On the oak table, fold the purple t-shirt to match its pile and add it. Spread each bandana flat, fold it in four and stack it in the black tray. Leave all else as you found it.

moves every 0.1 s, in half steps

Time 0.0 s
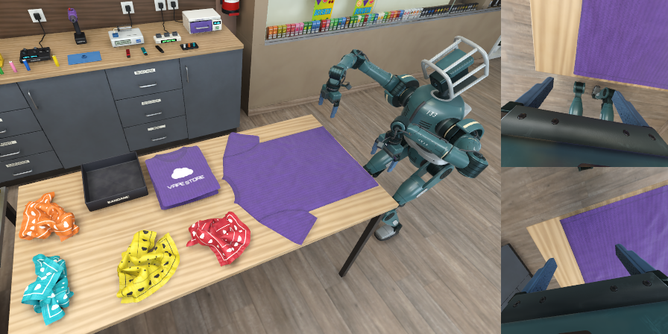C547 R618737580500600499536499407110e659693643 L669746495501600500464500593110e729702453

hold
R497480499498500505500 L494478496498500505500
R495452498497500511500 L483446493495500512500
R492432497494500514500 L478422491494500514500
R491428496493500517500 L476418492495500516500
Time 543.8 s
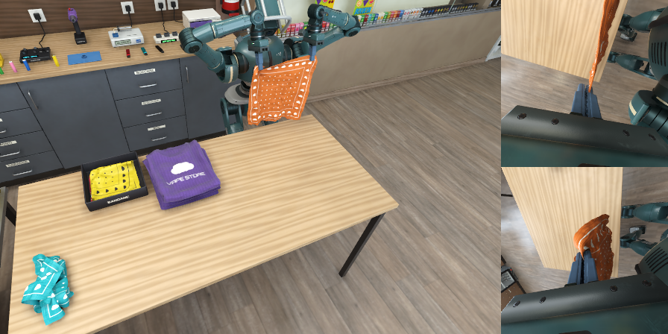C547 R526680575515594469452534581003e448647569 L591681606507598484458518589002e644653654

R503534485501502502500 L508538489503500501500
R503536485504506503500 L509538486
R504540482505506502500 L510538484504500500500
R508540480505506502500 L511538483505500502500
R508538476503506501500e504508491 L512538480e508516494
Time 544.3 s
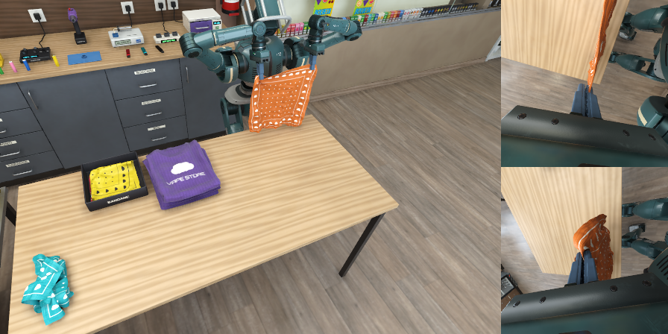C547 R527690571514595473457531585003e448650565 L593691602506599487458514590002e647658651

R510536475503506501500 L515538477504500503500e508514494
R510536472503508501500 L515536472504500503500
R514536466503508501500 L517536467505500502500
R514536461504508503500 L519536463
R516536460504508503500 L519536463503500501500
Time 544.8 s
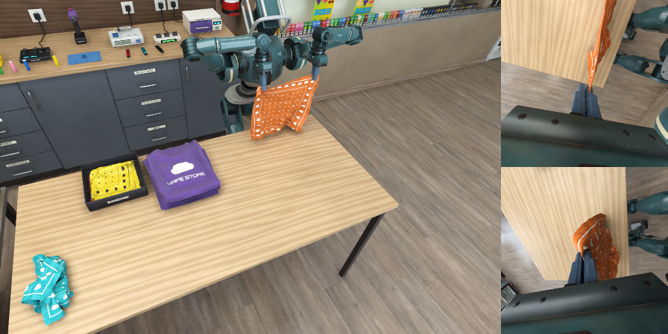C547 R531700563512596475463527589003e450653562 L597700594504599491458510590002e648662648

R517538460503508501500 L519538463505500502500
R517538458504508500500 L520538460505498502500
R517538458504508500500 L520540460504500503500
R517540460502508499500 L520540460503500501500
R517542460500508500500 L520542460503500501500e500514482
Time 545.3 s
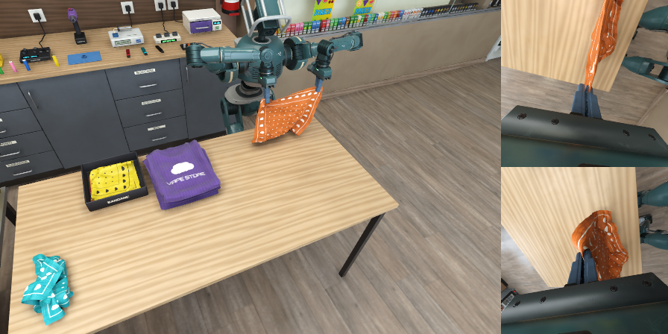C547 R536710553511597478470524592003e454658556 L602711583503600495458506591002e649668642

R517542458503508501500 L520542460503500501500
R517542458503508501500 L520542460503500501500
R517542458502508499500 L519544459503500501500
R518544457502508499500 L521544458503500501500
R517544455503508501500 L521544458503498501500
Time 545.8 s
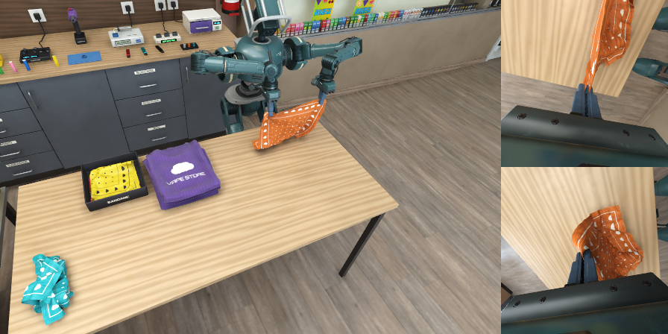C547 R541722542510598480478521595003e459663552 L606722573501600498458502591002e649672635

R517544455503508501500 L522544459503498501500
R518544457502508499500e525514487 L522544459503500501500
R518544457500508500500 L521546458501500502500
R517544455500506500500 L521546458
R517544455500506500500 L521544458
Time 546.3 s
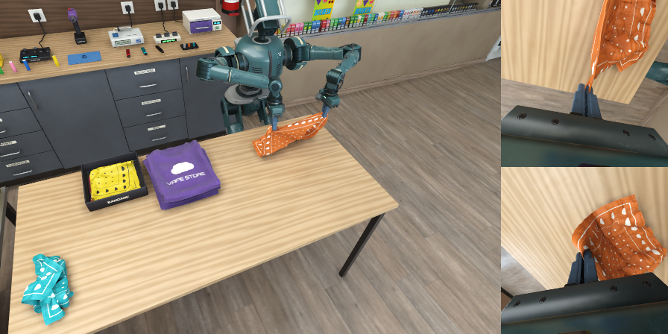C547 R546733531509598482484519597003e466668548 L612734562500600500458500591002e647678628

R517544455500506500500 L521544458e490516476
R518544457500506500500 L521544458e490518476
R518544457499506498500 L521544458497500499500e490520476
R517542458499506498500 L520544460
R517542458500506500500 L520544460497500499500
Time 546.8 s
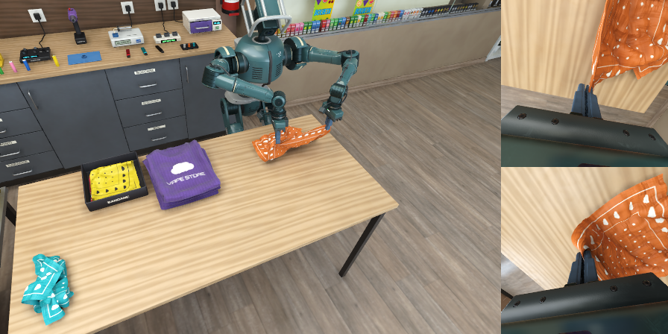C547 R551744520509598482491519598003e473674544 L617745551500600499458501591002e644683621

R517542458498506501500 L520544460
R517542460497506499500 L520544460497500499500
R517540460499506498500 L518542461496500497500
R516540460500506500500 L519540463
R516540460497506499500 L519540463496500497500
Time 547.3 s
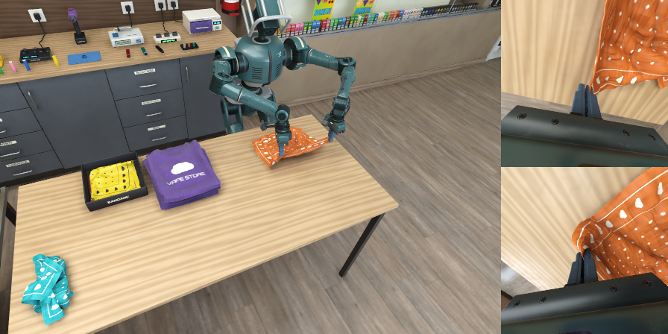C547 R556755510509598482497518598003e480681542 L622756541502600497458503591002e640690615

R517538462496504497500 L517538464494500496500
R515536463496504497500 L518536466492500497500
R513534464497506499500 L517536467492500497500
R514534466497504499500 L517534467494500496500e481514481
R514534466496504497500 L515534468494500496500
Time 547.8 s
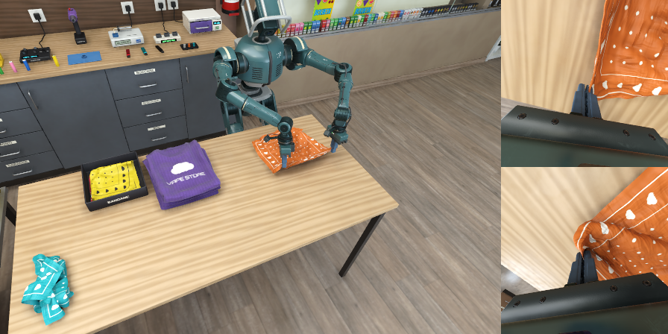C547 R560765501510597480502520598003e488689541 L626765531504600491458510590002e636696609

R513532469496504497500 L516530469494500496500
R512530471496504497500 L515530472494498496500
R513530473497504499500 L514530475494500496500
R510528472497504499500 L512530476492500497500
R510528475496504497500 L510528477492500497500
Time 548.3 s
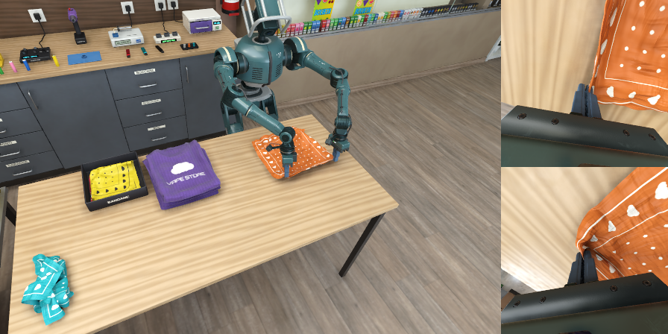C547 R564773493511597477506522597003e494697542 L629774524507599485458517589002e631702605

R509528478496506497500 L510526479492500497500
R510526479 L510526479493500495500
R509522482497504499500 L509524482493500495500
R503514489 L506514490
L503504496
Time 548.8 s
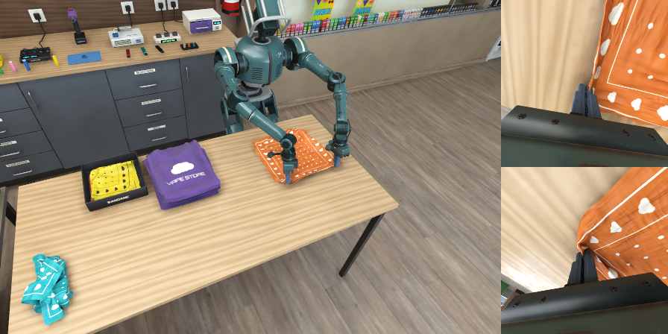C547 R566779489512596475510524597003e500702543 L631779520510597480459522588002e628706603

hold
hold
L502500499500500500510
L503500496500500500522
hold
L500496496500500500510
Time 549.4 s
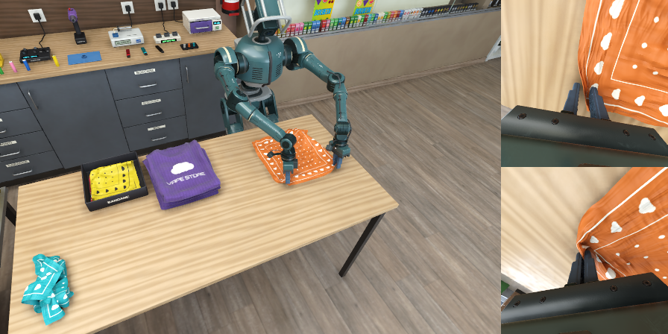C547 R565778489512596475510524597003e499702543 L632779520510597480459522588024e627707603

L501480497
L501460497503500501500
L502452499504500503500
L498456501504500503500
L498464505504494503500
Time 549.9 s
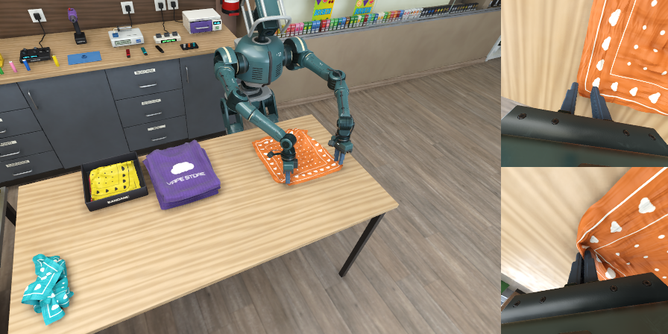C547 R566778489512596475510524597003e499702543 L632770519508598482458520589025e627702603

Re502500499 L497468511504490503504e504474503
L491472522505486504500
L483472538505484504500
L478476554505484504500
L475476565505484504500
